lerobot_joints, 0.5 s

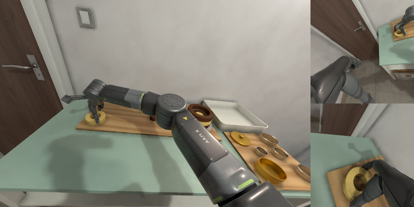R joints 108 11 -96 55 -108 61 -134, 735 -47 42, 0 0 -100, 100 7 0, 96, tips 15 -11 123, 24 105 125, 7 105 125, -9 40 66, -22 39 60. L joints 26 125 31 101 122 -87 26, 375 353 376, 0 0 -100, -100 0 0, 96, tips 15 12 123, 21 -106 124, 4 -106 125, -13 -107 122, -28 -104 102. Torso joints 146. Base. Head -32 21. Camera 188 -48 444, 69 -50 -52, -52 -85 12
{"right_j1.pos": 108.1, "right_j2.pos": 10.8, "right_j3.pos": -95.9, "right_j4.pos": 54.7, "right_j5.pos": -108.5, "right_j6.pos": 61.3, "right_j7.pos": -133.7, "right_grip.pos": 100, "right_thumb_x.pos": 15.3, "right_thumb_y.pos": -11.0, "right_thumb_z.pos": 123.4, "right_index_x.pos": 23.6, "right_index_y.pos": 105.1, "right_index_z.pos": 124.5, "right_middle_x.pos": 6.5, "right_middle_y.pos": 105.4, "right_middle_z.pos": 125.5, "right_ring_x.pos": -9.5, "right_ring_y.pos": 39.9, "right_ring_z.pos": 65.8, "right_little_x.pos": -21.6, "right_little_y.pos": 39.1, "right_little_z.pos": 60.0, "left_j1.pos": 26.4, "left_j2.pos": 125.1, "left_j3.pos": 31.2, "left_j4.pos": 100.5, "left_j5.pos": 122.0, "left_j6.pos": -87.2, "left_j7.pos": 26.3, "left_grip.pos": 100, "left_thumb_x.pos": 15.0, "left_thumb_y.pos": 12.0, "left_thumb_z.pos": 123.1, "left_index_x.pos": 21.1, "left_index_y.pos": -105.7, "left_index_z.pos": 124.2, "left_middle_x.pos": 4.0, "left_middle_y.pos": -106.2, "left_middle_z.pos": 125.3, "left_ring_x.pos": -12.6, "left_ring_y.pos": -106.9, "left_ring_z.pos": 121.5, "left_little_x.pos": -28.2, "left_little_y.pos": -104.4, "left_little_z.pos": 102.2, "t1.pos": 146.5, "forward.pos": 0.0, "left.pos": 0.0, "turn_left.pos": 0.0, "pan.pos": -32.0, "tilt.pos": 20.7}

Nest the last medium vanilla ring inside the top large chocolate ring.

{"right_j1.pos": 108.1, "right_j2.pos": 10.8, "right_j3.pos": -95.9, "right_j4.pos": 54.7, "right_j5.pos": -108.5, "right_j6.pos": 61.3, "right_j7.pos": -133.7, "right_grip.pos": 82, "right_thumb_x.pos": 15.2, "right_thumb_y.pos": -0.6, "right_thumb_z.pos": 125.5, "right_index_x.pos": 23.6, "right_index_y.pos": 100.1, "right_index_z.pos": 125.6, "right_middle_x.pos": 6.6, "right_middle_y.pos": 101.5, "right_middle_z.pos": 125.4, "right_ring_x.pos": -10.0, "right_ring_y.pos": 40.4, "right_ring_z.pos": 64.8, "right_little_x.pos": -20.6, "right_little_y.pos": 39.1, "right_little_z.pos": 58.0, "left_j1.pos": 26.4, "left_j2.pos": 125.1, "left_j3.pos": 31.2, "left_j4.pos": 100.5, "left_j5.pos": 122.0, "left_j6.pos": -87.2, "left_j7.pos": 26.3, "left_grip.pos": 100, "left_thumb_x.pos": 15.0, "left_thumb_y.pos": 12.0, "left_thumb_z.pos": 123.1, "left_index_x.pos": 21.1, "left_index_y.pos": -105.7, "left_index_z.pos": 124.2, "left_middle_x.pos": 4.0, "left_middle_y.pos": -106.2, "left_middle_z.pos": 125.3, "left_ring_x.pos": -12.6, "left_ring_y.pos": -106.9, "left_ring_z.pos": 121.5, "left_little_x.pos": -28.2, "left_little_y.pos": -104.4, "left_little_z.pos": 102.2, "t1.pos": 146.5, "forward.pos": 0.0, "left.pos": 0.1, "turn_left.pos": 0.0, "pan.pos": -32.0, "tilt.pos": 20.7}
